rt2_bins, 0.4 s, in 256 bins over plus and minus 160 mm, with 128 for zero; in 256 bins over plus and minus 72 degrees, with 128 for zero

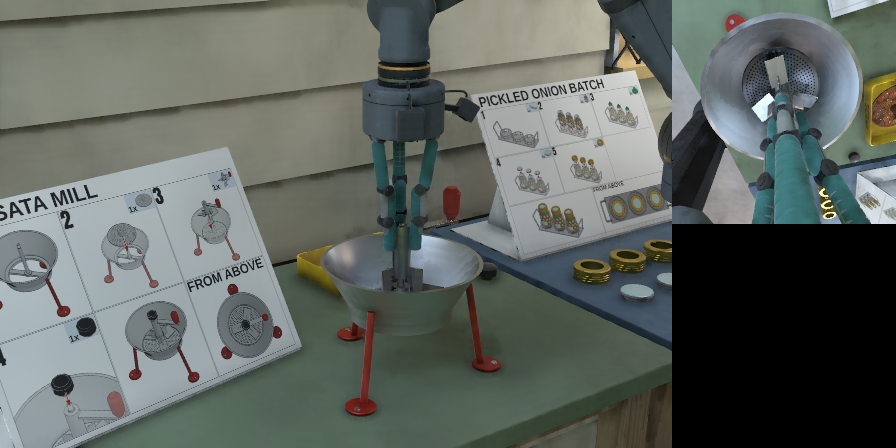R 396 407 189, -1 0 -100, 85 52 -1, 21. Base. Camera -533 1088 616, 80 -50 -34, -53 -85 0

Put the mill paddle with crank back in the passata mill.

0 128 128 118 128 128 128 226 128 128 128
